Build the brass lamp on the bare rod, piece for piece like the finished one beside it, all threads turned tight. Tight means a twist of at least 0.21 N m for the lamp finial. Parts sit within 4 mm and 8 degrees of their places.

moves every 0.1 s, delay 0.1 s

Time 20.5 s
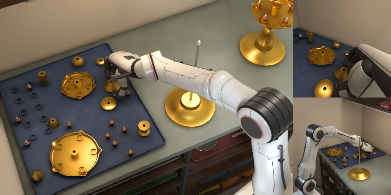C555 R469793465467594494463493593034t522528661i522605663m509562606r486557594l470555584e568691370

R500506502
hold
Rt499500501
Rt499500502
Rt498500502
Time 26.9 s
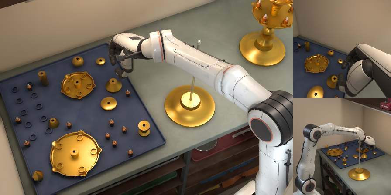C555 R474773470467594493460493592002t524549655i525583657m509562606r486557594l470555585e574689366

Ri501495500
Rt500503500i501495500
Rt500503500i500495500
Rt500504500i500495500
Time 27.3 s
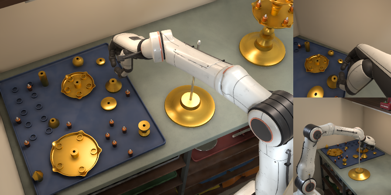C555 R474773470467594493460493592000t524552655i526578657m509562606r486557594l470555585e574689366

Rt501500500i499502500
R502505498t500493499i499510499
R503514497t500487500i498514499
R503519496499500500500t499484501i498517500
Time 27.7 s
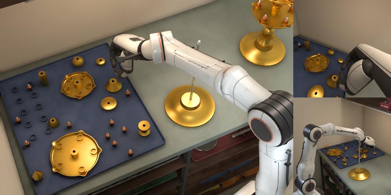C555 R475776469467594493460493592006t524547654i525586656m509562606r486557594l470555585e574689367

R503519496t498484503i497517503
R502512497t496487506i498513505
R501504499i499508505
Ri499503503
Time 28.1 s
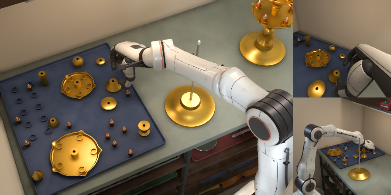C555 R475782468467594492460494592033t520529661i522605662m509562606r486557594l470555585e573689367

hold
R501499499
R497503497500501500500t501500500
R490509494500502500500t502500500
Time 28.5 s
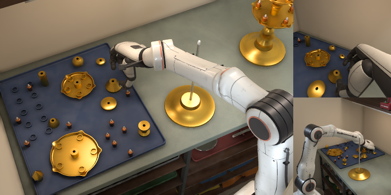C555 R475783468467594492461494592033t520529661i522605663m509562606r486557594l470555585e573689368

R488517494
R491522495
R496521497
R498516499
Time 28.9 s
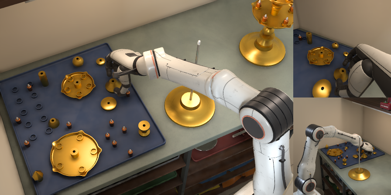C555 R470791466468594493462494592033t522529661i522605663m509562606r486557594l470555585e569691370

R500509499
hold
R501501499
Rt499499501
Rt499498501
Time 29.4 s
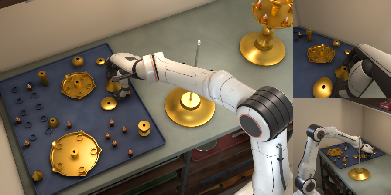C555 R470794466467594493462494592033t522529661i522605663m509562606r486557594l470555585e568691371

hold
R501500500t500499499i501499498
Rt501504494i501495494
Ri501495494
Rt500503497i500500499
Rt499502503i501496501m500500499r500500499l501500499
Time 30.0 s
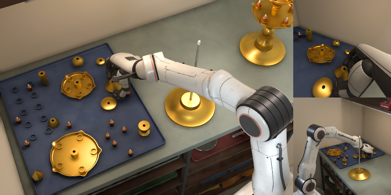C555 R470794466467594493462494592030t524531656i523603658m509562606r486557594l470555585e568691371

Rt499508501i501490499m500499495r500500496l501501497
Rt500515499i502484496l501501496
Rt501516497i502484495m500500495r500500496l501501496
Rt501516495i503483493m500500495r500500496l501501496
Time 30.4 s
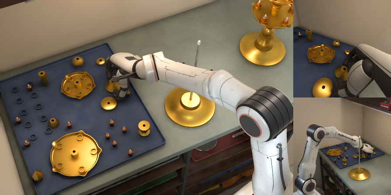C555 R470793466467594493462494592029t523532659i523603660m509561601r486557590l470556581e568691371

Rr500501496
R500500499m500500496r500501496l500501497
Rm500500496r500501496l500501497
hold
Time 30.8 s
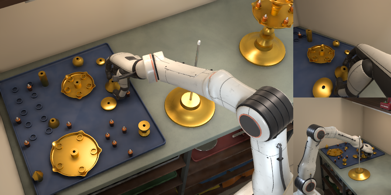C555 R470794466467594492462494592029t523532659i523602660m509562595r486558584l470558576e568691371

Rm500500496r500501496l500501497
hold
Rm500501497r499501497l500501498
R501492500
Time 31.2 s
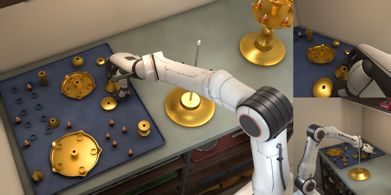C555 R470794466467594492462494592029t523532659i523602660m509562591r486559581l469559573e568691371

R502480500m500502498r499502499
R504465502
R508453505501499500500
R514449510500498500500
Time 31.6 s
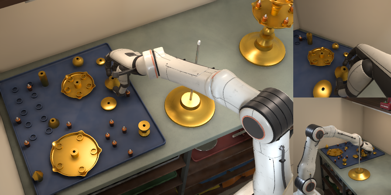C555 R471784466467594493462494592030t523532659i523602659m509564589r485560580l469559573e572689367

R519449514500496500500
R522452515500496500500
R524452515500496500500
R528453512500496500500
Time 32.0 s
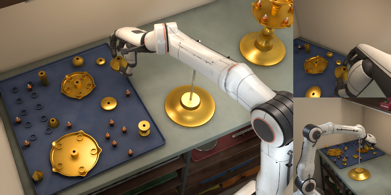C555 R479763472468594492457493590030t523531659i523602659m509564589r485560580l469559573e577688365

R532455509500496500500
R535459506500496500500
R538461504500496499500
R542465500499496499500
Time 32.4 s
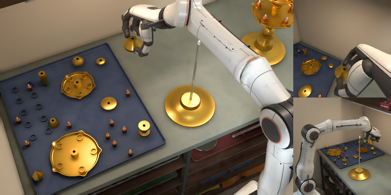C555 R496742476468594490451493587030t523531659i523602659m509564589r485560580l469559573e581687363

R545469497499496500500
R547473494500496500500
R549476491500496499500
R550479489499496499500
